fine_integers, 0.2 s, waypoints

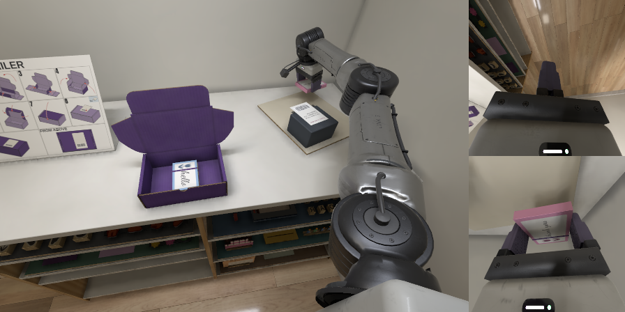R 146 -931 89, -20 -21 -96, 72 -70 0, 74. L 451 101 152, 0 0 -100, -3 100 0, 0. Base. Head -72 48. Camera 185 -75 530, 21 -64 -74, -95 -31 0
14613,-93146,8918,27624,11624,-4059,7362,45060,10100,15160,-535,31409,-41,0,0,0,0,-12542,8363

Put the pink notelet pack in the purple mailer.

14645,-93200,11523,27635,11611,-4094,6976,45067,10096,15165,-546,31409,-36,0,4,-4,1,-12533,8363
